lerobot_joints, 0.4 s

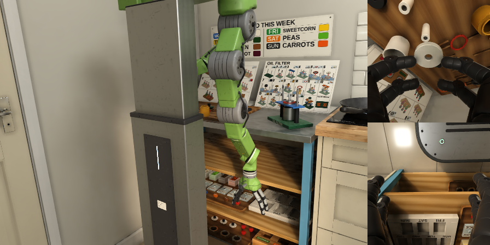R joints -8 -38 41 42 14 -52 -69, 211 -181 514, 0 0 -100, 0 100 0, 126, tips 18 -74 147, 18 74 147, -18 74 147, -18 -74 147. L joints -20 -15 89 47 43 -153 41, 511 127 1019, 18 29 -94, -84 55 0, 31, tips 18 23 130, 18 -24 130, -18 -21 130, -18 21 129. Torso joints 719. Base. Camera -904 -747 1247, 74 62 -25, 63 -77 -6
{"right_j1.pos": -7.6, "right_j2.pos": -38.1, "right_j3.pos": 41.4, "right_j4.pos": 41.5, "right_j5.pos": 13.7, "right_j6.pos": -52.4, "right_j7.pos": -68.5, "right_grip.pos": 100, "right_thumb_x.pos": 18.4, "right_thumb_y.pos": -73.9, "right_thumb_z.pos": 146.7, "right_index_x.pos": 18.4, "right_index_y.pos": 73.7, "right_index_z.pos": 146.7, "right_middle_x.pos": -18.4, "right_middle_y.pos": 73.7, "right_middle_z.pos": 146.7, "right_ring_x.pos": -18.4, "right_ring_y.pos": -73.7, "right_ring_z.pos": 146.7, "left_j1.pos": -20.4, "left_j2.pos": -14.9, "left_j3.pos": 88.8, "left_j4.pos": 46.9, "left_j5.pos": 42.7, "left_j6.pos": -152.8, "left_j7.pos": 41.1, "left_grip.pos": 25, "left_thumb_x.pos": 18.4, "left_thumb_y.pos": 23.2, "left_thumb_z.pos": 130.3, "left_index_x.pos": 18.4, "left_index_y.pos": -24.2, "left_index_z.pos": 130.2, "left_middle_x.pos": -18.4, "left_middle_y.pos": -21.1, "left_middle_z.pos": 129.7, "left_ring_x.pos": -18.4, "left_ring_y.pos": 20.6, "left_ring_z.pos": 129.5, "t1.pos": 719.1, "forward.pos": 0.0, "left.pos": 0.0, "turn_left.pos": 0.0}

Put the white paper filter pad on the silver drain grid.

{"right_j1.pos": -7.5, "right_j2.pos": -37.1, "right_j3.pos": 39.6, "right_j4.pos": 42.5, "right_j5.pos": 13.8, "right_j6.pos": -52.5, "right_j7.pos": -68.7, "right_grip.pos": 100, "right_thumb_x.pos": 18.4, "right_thumb_y.pos": -73.8, "right_thumb_z.pos": 146.7, "right_index_x.pos": 18.4, "right_index_y.pos": 73.6, "right_index_z.pos": 146.7, "right_middle_x.pos": -18.4, "right_middle_y.pos": 73.6, "right_middle_z.pos": 146.7, "right_ring_x.pos": -18.4, "right_ring_y.pos": -73.6, "right_ring_z.pos": 146.7, "left_j1.pos": -33.0, "left_j2.pos": 1.9, "left_j3.pos": 86.0, "left_j4.pos": 29.4, "left_j5.pos": 43.6, "left_j6.pos": -153.8, "left_j7.pos": 54.6, "left_grip.pos": 13, "left_thumb_x.pos": 18.4, "left_thumb_y.pos": 22.3, "left_thumb_z.pos": 130.2, "left_index_x.pos": 18.4, "left_index_y.pos": -21.4, "left_index_z.pos": 129.2, "left_middle_x.pos": -18.4, "left_middle_y.pos": -21.0, "left_middle_z.pos": 129.8, "left_ring_x.pos": -18.4, "left_ring_y.pos": 21.4, "left_ring_z.pos": 129.7, "t1.pos": 721.0, "forward.pos": 0.1, "left.pos": 0.0, "turn_left.pos": 0.0}
